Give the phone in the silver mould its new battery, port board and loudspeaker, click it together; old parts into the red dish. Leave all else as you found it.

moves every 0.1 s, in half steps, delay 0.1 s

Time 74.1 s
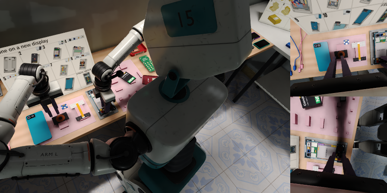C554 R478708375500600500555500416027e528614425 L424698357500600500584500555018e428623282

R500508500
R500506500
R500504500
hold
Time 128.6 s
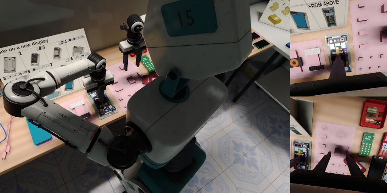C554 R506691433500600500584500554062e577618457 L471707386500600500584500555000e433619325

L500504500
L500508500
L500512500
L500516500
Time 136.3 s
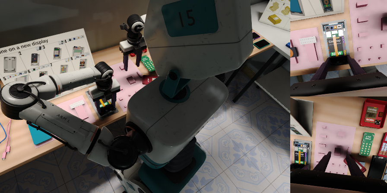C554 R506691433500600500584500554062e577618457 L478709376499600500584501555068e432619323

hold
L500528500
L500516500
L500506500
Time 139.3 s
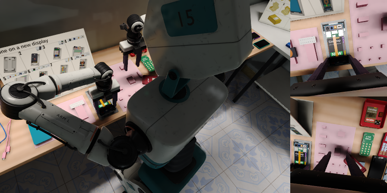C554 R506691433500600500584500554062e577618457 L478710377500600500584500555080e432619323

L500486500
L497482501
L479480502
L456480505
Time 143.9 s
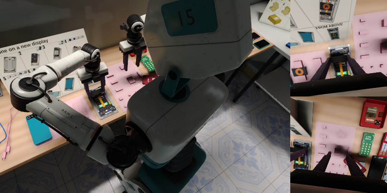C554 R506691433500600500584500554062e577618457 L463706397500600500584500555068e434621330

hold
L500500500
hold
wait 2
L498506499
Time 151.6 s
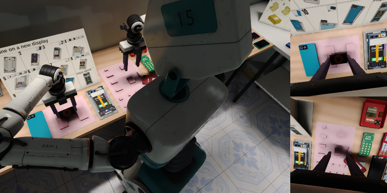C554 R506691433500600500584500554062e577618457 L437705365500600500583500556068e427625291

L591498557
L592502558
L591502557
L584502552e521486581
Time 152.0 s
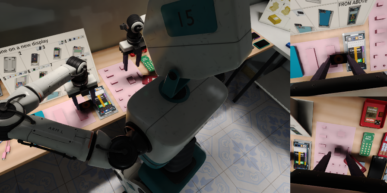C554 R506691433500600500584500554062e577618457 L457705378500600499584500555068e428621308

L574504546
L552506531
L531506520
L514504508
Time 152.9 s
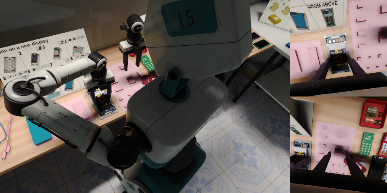C554 R506691433500600500584500554062e577618457 L472707387501600500584500555068e433619325

L496510498504500495500
L496510498
L498508499
L499506502
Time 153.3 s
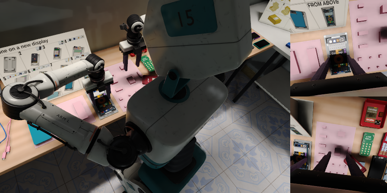C554 R506691433500600500584500554062e577618457 L471708387503600502584497555068e432621323

L502504501
hold
L500502500499500502500
L500502500497500503500
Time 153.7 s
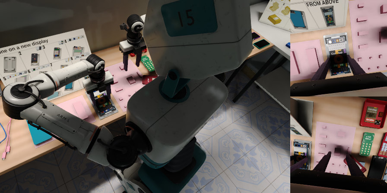C554 R506691433500600500584500554062e577618457 L471709387503600502584497555068e432621324

L500504500496500505500
hold
hold
hold
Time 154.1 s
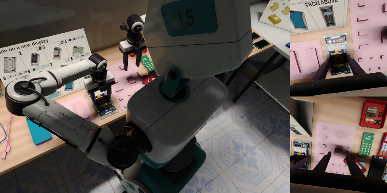C554 R506691433500600500584500554062e577618457 L471709387500600500584500555068e433621326

L500502500500500500517
hold
hold
hold
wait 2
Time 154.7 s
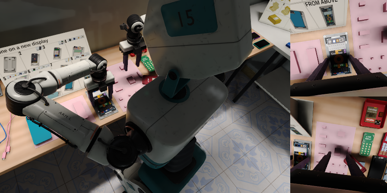C554 R506691433500600500584500554062e577618457 L471710387500600499584500555085e433621326

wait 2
L500498500
L500494500
L500490500
L500484500
L490482493
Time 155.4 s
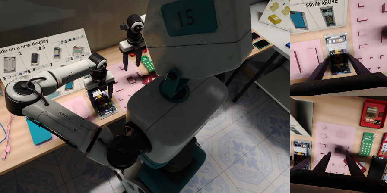C554 R506691433500600500584500554062e577618457 L471708387500600500584500555085e433620326

L471482481
L447486466
L427490453e478500420
L413496444e480504411
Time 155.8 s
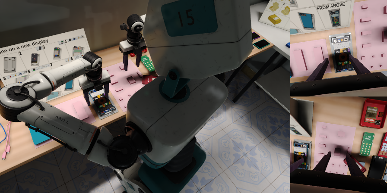C554 R506691433500600500584500554062e577618457 L465705383500600500584500555085e431619319

L409500443e484512412
L408500442e489518416
L408500442e494516419
L410500441e500514426
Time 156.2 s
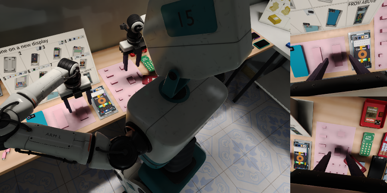C554 R506691433500600500584500554062e577618457 L446704371500600500584500555085e427622299

L410500441e504514432
L409500443
L409502443
L413504444
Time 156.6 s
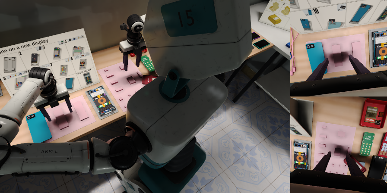C554 R506691433500600500584500554062e577618457 L426704358500600500584500555085e428625284

L420508449
L436512461
L462518477
L483514488
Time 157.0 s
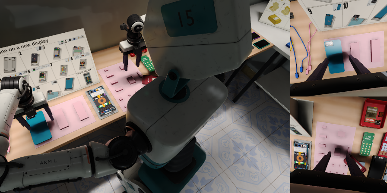C554 R506691433500600500584500554062e577618457 L409706347501600500584499555085e429629275

L493506495
hold
hold
L501500503
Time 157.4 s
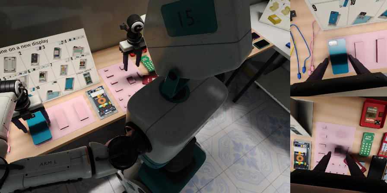C554 R506691433500600500584500554062e577618457 L407708345500600500584500555085e429630275

L501504503
L499512502
L499516502e499500502
L499514502e500498500
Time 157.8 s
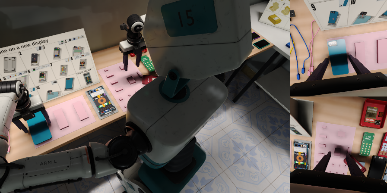C554 R506691433500600500584500554062e577618456 L407709346500600500584500555085e429631275

L500508500e500500500
L500506500
hold
hold
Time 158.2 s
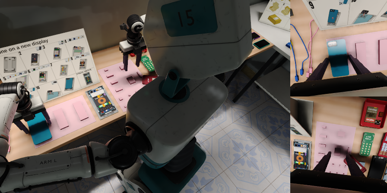C554 R506691433500600500584500554062e577618457 L407711346500600500584500555085e429631276

hold
L499500497502500501477
hold
L501500498500500500500
L500500500
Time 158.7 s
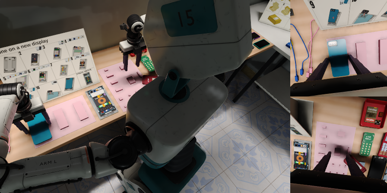C554 R506691433500600500584500554062e577618457 L406711346500600500584500555085e429631275

hold
hold
hold
L500496500
L500492500
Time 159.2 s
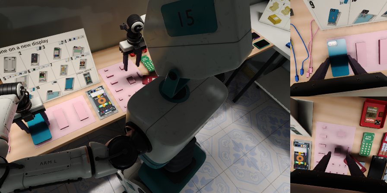C554 R506691433500600500584500554062e577618457 L406711346500600500584500555073e429631275

L500484500
L504480502
L520478513
L538480528
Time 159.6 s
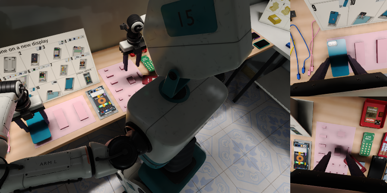C554 R506691433500600500584500554062e577618457 L407708346500600500583500555073e429630275

L562486543e495484526
L580494552e493480541
L588498558e492480553
L589498561e492484558
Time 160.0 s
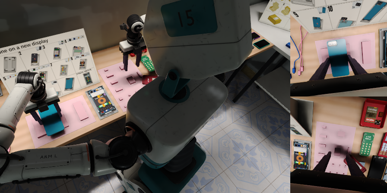C554 R506691433500600500584500554062e577618457 L422705356499600500584501555073e428627280

L589500561e494484563
L589500561e498480569
L590500559
L589500561
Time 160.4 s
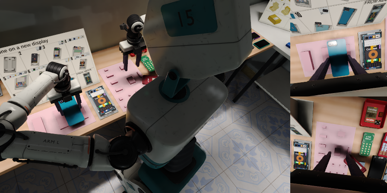C554 R506691433500600500584500554062e577618456 L441705369499600500583501555073e427623295

L589500561
L587500560501502498500e517488586
L581502555e521490581
L572504549e521494571
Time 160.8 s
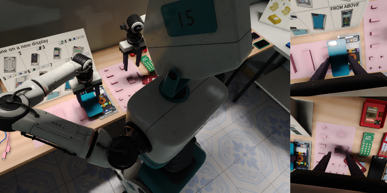C554 R506691433500600500584500554062e577618456 L460705382499600499584501554073e429620314

L553506534e517500551
L531508520e511500529
L513504510
hold
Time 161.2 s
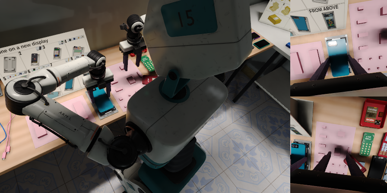C554 R506691433500600500584500554062e577618456 L470707389500600500584500554073e433619326

hold
L498500499
hold
hold
L498508499
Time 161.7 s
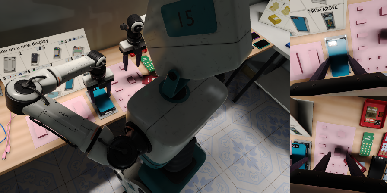C554 R506691433500600500584500554062e577618456 L470706389500600500584500554073e433619326

L498512499
L500512500
L500510500
L501510498
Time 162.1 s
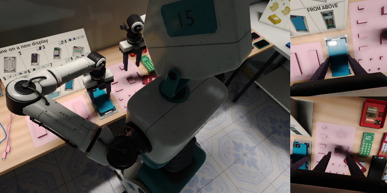C554 R506691433500600500584500554062e577618456 L470708389500600500584500554073e433620327

L501514498
L500516500
L500524500
L500530500
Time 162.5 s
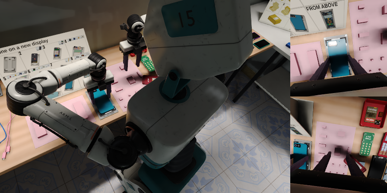C554 R506691433500600500584500554062e577618456 L470709389499600500584500554073e433621327

L500534500
L500536500
L500532500
L500518500
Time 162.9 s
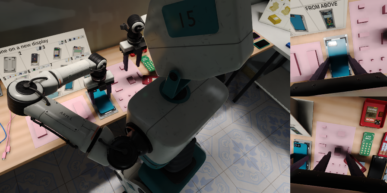C554 R506691433500600500584500554062e577618456 L470710389499600500584501554073e433621327

L500504500
L500500500
hold
L500500500
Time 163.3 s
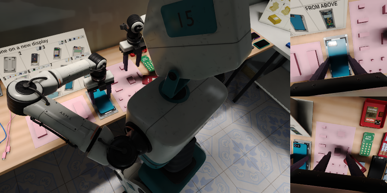C554 R506691433500600500584500554062e577618457 L470710389499600500584500554073e433621327

hold
L500500500501500498512
hold
hold
hold
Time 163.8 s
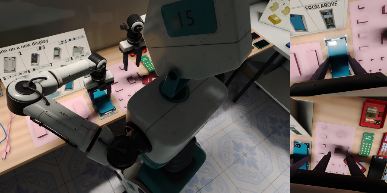C554 R506691433500600500584500554062e577618456 L470710389499600500584500554083e433621327

hold
hold
hold
L500498500
L500494500
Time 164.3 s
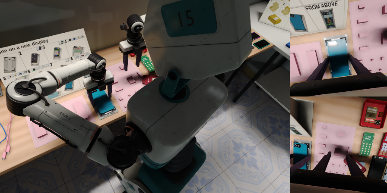C554 R506691433500600500584500554062e577618456 L470710389500600501584500554085e433621327

L500486500
L500480500
L497470497
L492456492
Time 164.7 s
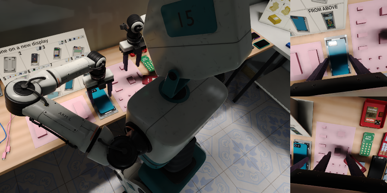C554 R506691433500600500584500554062e577618456 L470706389500600501584500554085e433620326

L484442482
L476434470e496468455
L470440465
L470452465
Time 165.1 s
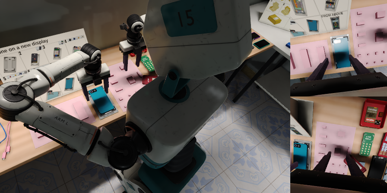C554 R506691433500600500584500554062e577618456 L466693384500600501584499554085e432615319

L477470472
L486482483
L494492493
hold
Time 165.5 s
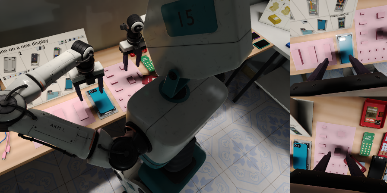C554 R506691433500600500584500554062e577618457 L462687379500600501584499554085e431613310

hold
hold
L500500500
hold
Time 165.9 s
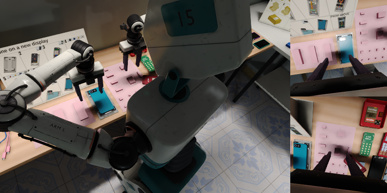C554 R506691433500600500584500554062e577618457 L462687379500600501584500554085e431613310

hold
hold
hold
hold
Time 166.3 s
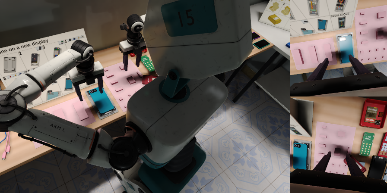C554 R506691433500600500584500554062e577618457 L462687379500600501584500554085e431613310

done
